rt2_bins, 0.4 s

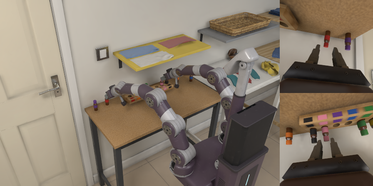R 656 -152 108, 78 0 -62, 0 100 0, 29. L 680 280 105, 76 0 -65, 0 100 0, 42. Base. Camera -606 872 1027, 71 -45 -54, -55 -84 -2

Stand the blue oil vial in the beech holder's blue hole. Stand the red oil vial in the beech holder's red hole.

0 126 128 129 128 128 128 176 128 128 128 128 128 128 140 128 128 128
